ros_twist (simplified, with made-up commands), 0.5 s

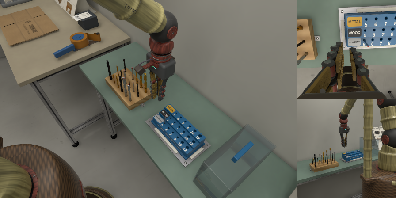R 580 143 1030, -1 -1 -100, 23 -97 0, 12. Camera 360 -275 1576, 25 58 -77, 92 -40 -1

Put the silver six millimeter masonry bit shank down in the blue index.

twist: {linear: {x: -0.052, y: 0.223, z: -0.001}, angular: {x: 0.00, y: 0.00, z: 0.00}}
gripper: {position: 0.012}
